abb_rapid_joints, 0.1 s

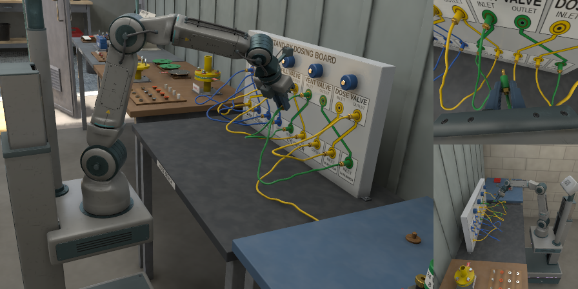R joints 33 8 5 93 31 55 -56, 578 -169 244, 58 18 -79, 28 -96 -1, 16. Torso joints 330. Base. Camera -189 -1175 604, 44 82 -37, 89 -46 4
MoveAbsJ [32.6,8.0,4.9,93.0,30.9,55.1,-56.5], vmax, fine, tool0;
g_MoveTo 15.6;
Set_torso [329.9];
Set_base [0.0,0.0,0.0];

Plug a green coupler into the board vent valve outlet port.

MoveAbsJ [27.2,11.2,4.1,87.4,22.7,50.1,-39.3], vmax, fine, tool0;
g_MoveTo 0.0;
